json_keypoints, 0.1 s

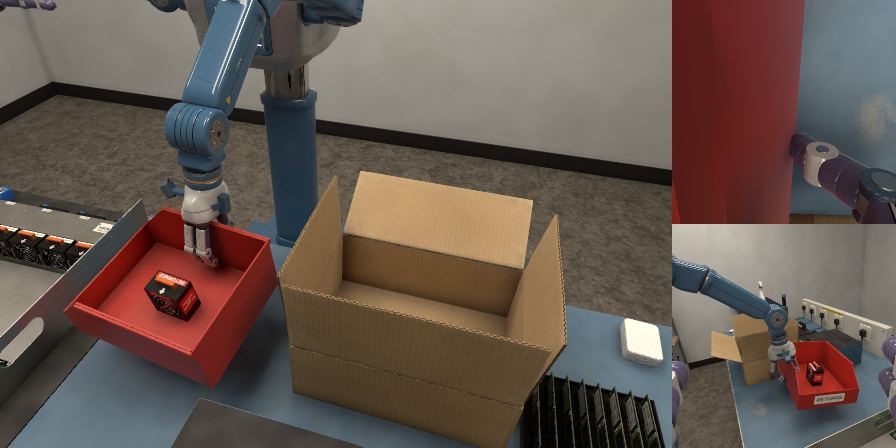R 542 -255 452, 35 93 -6, 93 -36 -3, 126, tips 0 -75 146, 12 74 147, -12 74 147. L 688 168 127, 9 -2 -100, -99 13 -9, 0, tips 0 10 145, 12 -4 145, -12 -3 146. Camera 1211 546 690, -75 -22 -63, -29 96 0
{"right": {"points": [499.4, -367.2, 460.1, 473.8, -229.2, 455.0, 610.1, -281.3, 449.9], "thumb": [0.0, -74.9, 145.6], "index": [11.5, 73.6, 146.7], "middle": [-11.5, 73.6, 146.7]}, "left": {"points": [677.1, 169.8, 246.9, 678.0, 169.3, 126.5, 697.8, 166.7, 128.3], "thumb": [0.0, 10.4, 144.6], "index": [11.5, -3.8, 144.9], "middle": [-11.5, -3.4, 145.6]}}

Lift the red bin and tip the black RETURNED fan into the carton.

{"right": {"points": [499.3, -367.2, 459.8, 473.9, -229.1, 454.6, 610.2, -281.5, 449.6]}, "left": {"points": [675.1, 176.6, 279.8, 672.6, 177.1, 159.5, 692.2, 173.3, 160.7], "thumb": [0.0, -17.4, 127.3], "index": [11.5, 14.8, 134.4], "middle": [-11.5, 17.1, 133.2]}}
